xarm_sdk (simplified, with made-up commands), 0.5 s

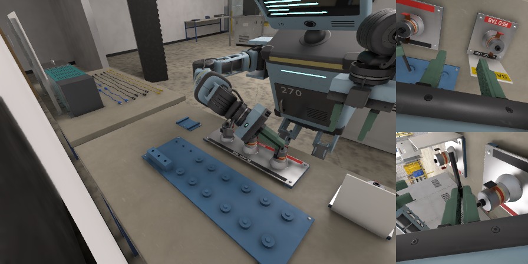R 526 104 994, -22 84 -49, 13 -48 -87, 6. L 483 239 1075, -1 0 -100, 1 100 0, 48. Base. Camera 994 293 1347, -55 -64 -54, -72 69 -7
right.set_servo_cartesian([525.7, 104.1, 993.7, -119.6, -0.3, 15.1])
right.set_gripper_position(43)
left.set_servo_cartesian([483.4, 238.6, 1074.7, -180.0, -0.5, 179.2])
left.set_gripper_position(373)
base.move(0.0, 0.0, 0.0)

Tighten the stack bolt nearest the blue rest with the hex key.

right.set_servo_cartesian([523.8, 91.2, 993.9, -120.1, 0.1, -5.8])
right.set_gripper_position(1)
left.set_servo_cartesian([483.5, 238.5, 1074.5, -180.0, -0.5, 179.2])
